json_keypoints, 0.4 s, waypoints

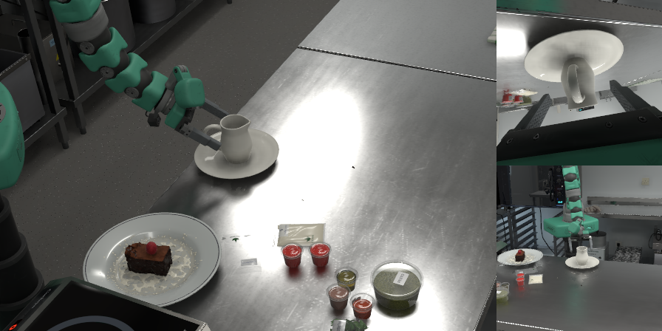R 585 -255 86, 73 -32 -60, 40 92 0, 110. Camera 286 -1801 1140, 18 78 -60, 95 -29 -9
{"arm": {"points": [497.3, -217.1, 158.2, 559.1, -314.8, 85.7, 611.1, -196.1, 86.1]}}

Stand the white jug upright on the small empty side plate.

{"arm": {"points": [461.9, -202.2, 206.8, 523.4, -299.9, 134.1, 575.7, -180.8, 134.5]}}
